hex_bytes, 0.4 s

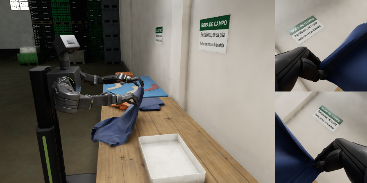R -18 409 1159, 65 71 29, 65 -71 29, 0, tips 11 33 105, 19 41 105, 4 44 106, -11 38 103, -23 40 92. L 32 409 1589, 68 71 -19, -68 71 20, 0, tips 14 -30 105, 18 -42 105, 4 -42 106, -10 -39 102, -23 -40 91. Base. Camera 1470, 0 28 96, 100 1 0

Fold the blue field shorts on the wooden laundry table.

8087FC7F0800800800FFF8008008008008008008008008008008008008008008008038057EE800800800FFF80080080080080080080080080080080080080080080087A803800
